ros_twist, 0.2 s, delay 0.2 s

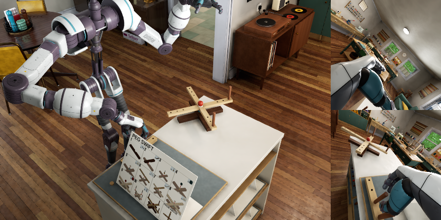R 618 -281 136, 1 0 -100, 72 69 0, 38, tips 21 28 153, 34 87 154, 9 86 155. L 518 488 562, 68 -72 -12, -73 -68 -2, 119, tips 21 14 152, 30 -130 154, 6 -130 154. Base. Camera 1613 -1044 1329, -54 55 -64, 74 67 -6

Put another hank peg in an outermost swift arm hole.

right_twist: {linear: {x: -0.003, y: 0.000, z: -0.047}, angular: {x: 0.00, y: 0.00, z: 0.00}}
right_gripper: {position: 0.026}
right_thumb: {thumb_x: 0.000, thumb_y: 0.007, thumb_z: 0.000}
right_index: {index_x: 0.000, index_y: -0.009, index_z: 0.000}
right_middle: {middle_x: 0.000, middle_y: -0.012, middle_z: 0.000}
left_twist: {linear: {x: 0.000, y: 0.000, z: 0.000}, angular: {x: 0.00, y: 0.00, z: 0.00}}
left_gripper: {position: 0.119}
left_thumb: {thumb_x: 0.000, thumb_y: 0.000, thumb_z: 0.000}
left_index: {index_x: 0.000, index_y: 0.000, index_z: 0.000}
left_middle: {middle_x: 0.000, middle_y: 0.000, middle_z: 0.000}
cmd_vel: {linear: {x: 0.000, y: 0.000}, angular: {z: 0.00}}
